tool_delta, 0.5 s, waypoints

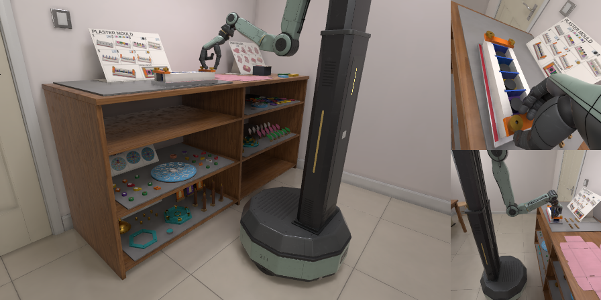R -80 66 1515, 0 100 0, -100 0 2, 30, tips 19 31 149, 31 81 150, 9 80 150, -14 49 80. Base. Camera 1045, 1 35 94, 100 -2 0

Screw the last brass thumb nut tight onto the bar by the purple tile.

R533488499500500500499t502502500i500500500m500501500r500500500
